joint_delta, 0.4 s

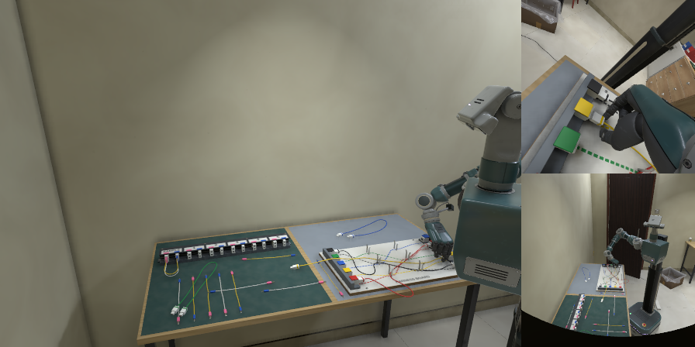R joints 62 106 -101 116 111 -77 -136, 160 -400 36, 0 0 -100, -71 70 0, 8, tips 11 30 124, 17 60 126, 6 45 63, -10 43 56, -22 42 51. Torso joints 696. Base. Camera 88 929 745, 55 -78 -29, -82 -57 -2

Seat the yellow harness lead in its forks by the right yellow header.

R500493506505491493495497t504503500i499499499m500499511r500497510l501497508 B500500500
